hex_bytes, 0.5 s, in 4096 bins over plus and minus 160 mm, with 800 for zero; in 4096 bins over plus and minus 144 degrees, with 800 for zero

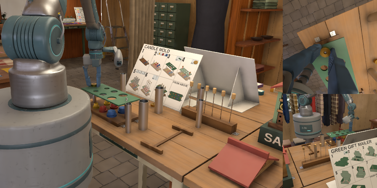R -210 408 1293, 0 100 0, 100 0 10, 27. Base. Camera 522, 1 33 94, 100 -3 0

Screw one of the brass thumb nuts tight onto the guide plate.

7FB8008007FF7FD8028EC800800800
